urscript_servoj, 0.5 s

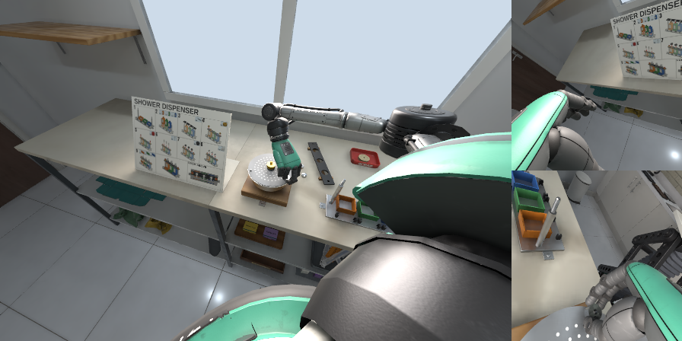R joints 67 64 -77 92 100 -112 -143, 355 -352 112, 0 -1 -100, -99 10 0, 13, tips 15 32 124, 24 58 125, 6 62 125, -10 40 61, -21 40 55. L joints 89 66 -53 132 79 -100 60, 380 196 391, 0 0 -100, -100 0 0, 96, tips 15 12 123, 21 -106 124, 4 -106 125, -13 -107 122, -28 -104 102. Torso joints 357. Base. Head -32 45. Camera 82 -43 555, 58 -37 -72, -53 -85 2
servoj([1.1678, 1.1190, -1.3384, 1.6122, 1.7383, -1.9593, -2.5032]) # right
rq_move(221) # right
set_thumb([0.015, 0.032, 0.124]) # right
set_index([0.024, 0.058, 0.125]) # right
set_middle([0.006, 0.062, 0.125]) # right
set_ring([-0.010, 0.040, 0.061]) # right
set_little([-0.021, 0.040, 0.055]) # right
servoj([1.5596, 1.1522, -0.9202, 2.3111, 1.3803, -1.7503, 1.0537]) # left
rq_move(0) # left
set_thumb([0.015, 0.012, 0.123]) # left
set_index([0.021, -0.106, 0.124]) # left
set_middle([0.004, -0.106, 0.125]) # left
set_ring([-0.013, -0.107, 0.122]) # left
set_little([-0.028, -0.104, 0.102]) # left
set_torso([0.357])
set_base([0.000, 0.000, 0.0000])
set_head([-0.5565, 0.7848])

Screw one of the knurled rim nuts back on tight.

servoj([1.0137, 1.3578, -1.2166, 1.6558, 2.0607, -1.5016, -1.8301]) # right
rq_move(255) # right
set_thumb([0.016, 0.045, 0.120]) # right
set_index([0.022, 0.050, 0.123]) # right
set_middle([0.006, 0.053, 0.122]) # right
set_ring([-0.010, 0.041, 0.058]) # right
set_little([-0.021, 0.041, 0.052]) # right
servoj([1.5590, 1.1515, -0.9210, 2.3094, 1.3792, -1.7497, 1.0527]) # left
set_base([0.000, 0.000, 0.0006])
